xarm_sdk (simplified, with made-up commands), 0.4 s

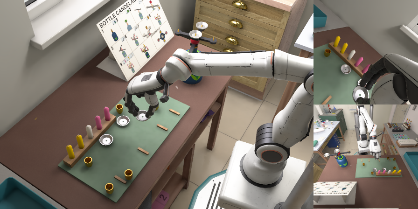R 546 68 937, -1 3 -100, 100 1 -1, 29, tips 22 42 176, 33 89 177, 9 94 178, -14 60 80, -31 60 72. Camera 187 834 1934, 24 -62 -75, -93 -37 1
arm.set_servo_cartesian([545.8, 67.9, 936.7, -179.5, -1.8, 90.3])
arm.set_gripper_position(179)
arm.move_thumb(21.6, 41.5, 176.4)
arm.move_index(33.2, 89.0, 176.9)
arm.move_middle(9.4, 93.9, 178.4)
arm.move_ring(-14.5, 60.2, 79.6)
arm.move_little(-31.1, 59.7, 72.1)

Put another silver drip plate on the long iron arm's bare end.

arm.set_servo_cartesian([523.7, -21.2, 984.7, -179.2, -1.5, 87.1])
arm.set_gripper_position(84)
arm.move_thumb(22.3, 53.1, 173.8)
arm.move_index(32.4, 86.5, 176.5)
arm.move_middle(9.1, 86.7, 175.9)
arm.move_ring(-14.8, 60.6, 79.5)
arm.move_little(-30.2, 58.8, 72.2)
